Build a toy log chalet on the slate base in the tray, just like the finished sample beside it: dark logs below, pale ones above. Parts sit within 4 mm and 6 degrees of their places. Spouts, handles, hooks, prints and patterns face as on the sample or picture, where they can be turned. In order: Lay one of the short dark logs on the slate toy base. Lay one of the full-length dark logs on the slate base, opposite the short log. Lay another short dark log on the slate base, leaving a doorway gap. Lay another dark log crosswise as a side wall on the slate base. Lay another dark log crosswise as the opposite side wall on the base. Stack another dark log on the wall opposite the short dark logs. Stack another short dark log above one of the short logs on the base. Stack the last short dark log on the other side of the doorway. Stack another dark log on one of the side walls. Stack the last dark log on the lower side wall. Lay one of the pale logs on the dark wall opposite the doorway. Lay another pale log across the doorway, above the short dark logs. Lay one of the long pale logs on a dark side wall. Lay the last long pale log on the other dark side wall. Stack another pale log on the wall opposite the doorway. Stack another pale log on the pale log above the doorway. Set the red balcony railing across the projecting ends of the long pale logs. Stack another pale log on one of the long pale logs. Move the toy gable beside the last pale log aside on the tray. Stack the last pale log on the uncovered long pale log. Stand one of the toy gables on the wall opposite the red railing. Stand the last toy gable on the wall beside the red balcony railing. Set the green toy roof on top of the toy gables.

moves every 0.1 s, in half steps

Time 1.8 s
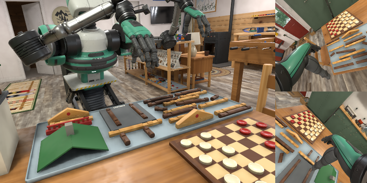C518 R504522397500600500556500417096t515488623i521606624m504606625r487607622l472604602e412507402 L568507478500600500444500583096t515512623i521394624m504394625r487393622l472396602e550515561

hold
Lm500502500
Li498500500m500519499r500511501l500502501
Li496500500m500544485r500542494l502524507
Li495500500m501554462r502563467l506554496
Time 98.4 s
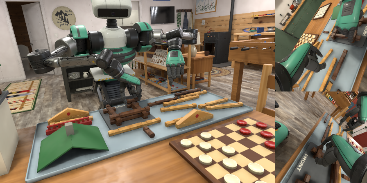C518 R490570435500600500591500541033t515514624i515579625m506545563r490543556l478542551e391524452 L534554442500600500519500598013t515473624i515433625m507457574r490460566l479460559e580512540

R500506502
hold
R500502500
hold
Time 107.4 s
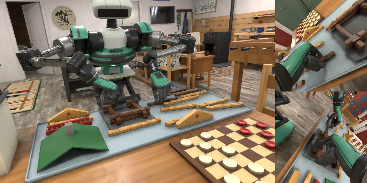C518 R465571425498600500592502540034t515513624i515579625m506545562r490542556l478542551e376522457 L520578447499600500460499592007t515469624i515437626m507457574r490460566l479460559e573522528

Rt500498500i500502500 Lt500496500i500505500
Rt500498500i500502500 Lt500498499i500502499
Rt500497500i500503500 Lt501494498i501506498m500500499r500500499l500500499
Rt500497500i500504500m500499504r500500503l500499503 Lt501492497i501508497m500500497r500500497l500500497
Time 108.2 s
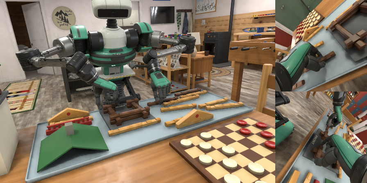C518 R465571425498600500592502540041t515508624i515585625m506544571r490540563l479539557e376522457 L520578447499600500460499592005t515467624i515439625m507457569r490460561l479460555e573522528

R500498500r500500502l500500502 Lm500500497r500500497l500500498
R498488501500502500500r500500502
R496476501 Lm500500497r500499497l500500498
R481464504498512500500l501500501
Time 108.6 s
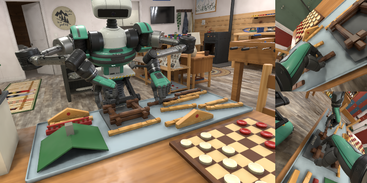C518 R465569425498600500592502539041t515508624i515585625m506544574r490540565l478539559e375521457 L520578447499600500460499592005t515467624i515439625m507456567r490460558l479460553e573522528

R457454506500526500500 Lm500500497l500499498
R434454511500540498500 L498490501
R419460513500550498500 L498478501m500499498r499499499l500499499e500484498
R410470513500554498500 L489460495500508498500
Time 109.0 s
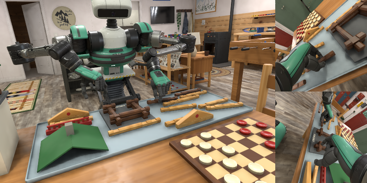C518 R450558427499600499600501508041t515508624i515585625m506544574r490540566l479539559e360516467 L520575447499600500461499592005t515467624i515439625m507456563r490459557l478459551e573521528

R408476513500556500500 L476440488499520498500
R410482515500556500500 L462438480498534500500r500498499
R412484514500556500500 L447444471498546500500
R419488511502550499500 L438458466498554500500
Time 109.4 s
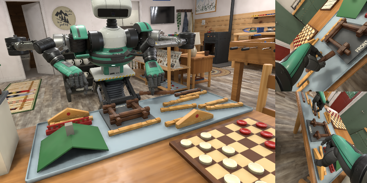C518 R430555430500600499594500466041t515508624i515585625m506544574r490540566l479539559e345508488 L511563442500600499488501599005t515467624i515439625m507455563r490457556l478459551e572516525

R432492510502540499500e469480575 L435470463496556499500e480486471
R451494507502530500500 L435482463496558499500e477490468
R468496503500520502500 L432488465498558500500e473496467
R483498502500510500500 L432494465498558500500e468502463
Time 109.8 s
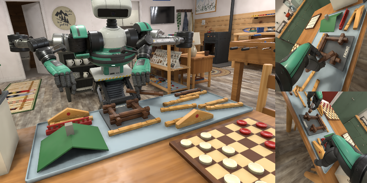C518 R421554431500600500586500449041t515508624i515585625m506544574r490540566l479539559e340504501 L498559435500600497525502597005t515467624i515439625m507455563r490457556l478459551e567514518

R494498501500504500500 L433498463496558499500e462504460
L433504463496558499500
R500500500 L433506463497558497500
L434510465497558497500
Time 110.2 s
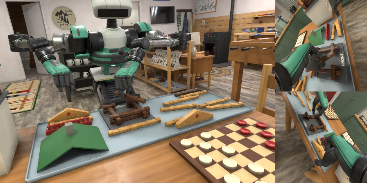C518 R420554431500600500585500447041t515508624i515585625m506544574r490540566l479539559e340504502 L481560426500600495568504573005t515467624i515439625m507455563r490457556l478459551e557516508

L436514466497556497500
L444518470497548497500
L454520476497540497500
L469520484497530497500
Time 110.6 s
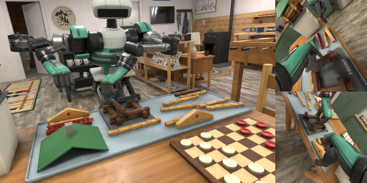C518 R420554431500600500585500447041t515508624i515585625m506544574r490540566l479539559e340504502 L471563420500600494587503549005t515467624i515439625m507455563r490457556l478459551e543520500

L482518491498518500500
L491512496498508500500
hold
hold
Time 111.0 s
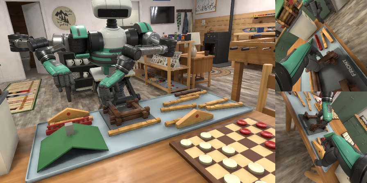C518 R420554431500600500585500447041t515508624i515585625m506544574r490540566l479539559e340504502 L468566419500600493591503541005t515467624i515439625m507455563r490457556l478459551e539522498

hold
hold
hold
L502502500500500502500
L501504502
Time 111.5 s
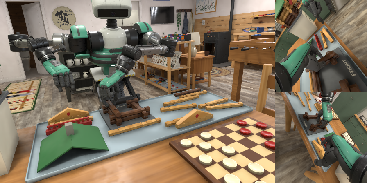C518 R420554431500600500585500447041t515508624i515585625m506544574r490540566l479539559e340504502 L468566419500600492591504541005t515467624i515439625m507455563r490457556l478459551e539522499

L500506502
L500506500
L500506500
L500504500
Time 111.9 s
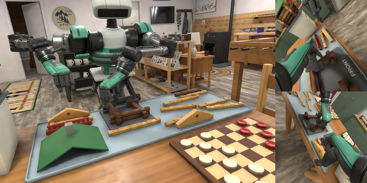C518 R420554431500600500585500447041t515508624i515585625m506544574r490540566l479539559e340504502 L468568419499600492591504541005t515467624i515439625m507455563r490457556l478459551e539523499

L500504502
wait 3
Lt500496499i501504499
L500500500t499500500i500501500
Lt500501500i500499500
Lt500502500i500498500
Lt500502500i499498500
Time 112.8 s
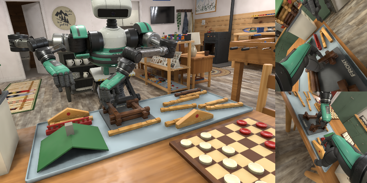C518 R420554431500600500585500447041t515508624i515585625m506544574r490540566l479539559e340504502 L468568419499600492591504541008t515470624i515437626m507455563r490457556l478459551e539523499

Lt500502500i499498500
Li500497500m500500502r500502502l500501501
Lt500502500m500500504r500501504l500501503
Lm500503506r500503504l501503504
Lm499501507r500501506l501501505
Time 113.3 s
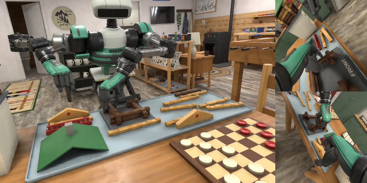C518 R420554431500600500585500447041t515508624i515585625m506544574r490540566l479539559e340504502 L468568419499600492591504541012t515472624i515434626m507456566r490458559l478460553e539523499

Lr500500504
Lm500499504r500500504l500500502
L502490500500498500500m500500502r500500502l500500502
L505478503m500500502r500500502
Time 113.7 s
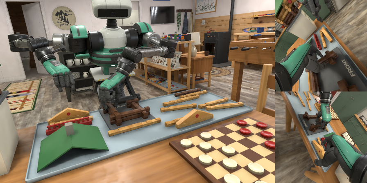C518 R420554431500600500585500447041t515508624i515585625m506544574r490540566l479539559e340504502 L468568419499600492591504542012t515472624i515433626m506457573r490460564l478461558e539523499

L518464511501492502500l501500502e527478509
L537454524501482502500
L563456538501470502500
L580468550501462502500
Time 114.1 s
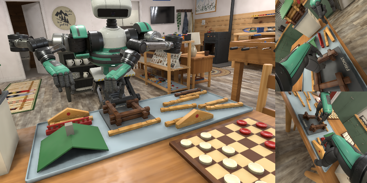C518 R420554431500600500585500447041t515508624i515585625m506544574r490540566l479539559e340504502 L476559424499600493585505553012t515472624i515433626m506457574r490459566l479461559e550518504

L591484557503458503500e593482568
L593494558503456503500e584484576
L595502558503456503500e575490580
L595506558503456503500e566494584
